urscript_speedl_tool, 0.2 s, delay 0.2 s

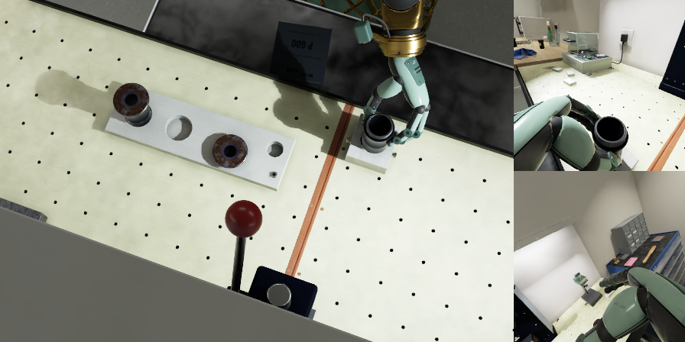R -69 741 712, 17 36 -92, -98 9 -15, 81, tips 13 -10 103, 18 89 104, 3 90 105. L 146 1108 383, -50 70 -51, -77 -8 64, 33, tips 12 -13 104, 18 -59 105, 4 -58 105. Camera 1182, -3 96 28, 100 3 0

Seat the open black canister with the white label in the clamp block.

speedl(in_tool([0.003, 0.001, 0.012, 0.00, 0.00, 0.00]), a=5) # right
rq_move(0) # right
set_thumb([0.000, 0.000, 0.000]) # right
set_index([0.000, 0.000, 0.000]) # right
set_middle([0.000, 0.000, 0.000]) # right
speedl(in_tool([0.001, -0.007, 0.007, 0.00, 0.00, 0.00]), a=5) # left
rq_move(198) # left
set_thumb([0.005, 0.001, 0.004]) # left
set_index([-0.002, 0.006, 0.001]) # left
set_middle([0.000, 0.000, 0.000]) # left
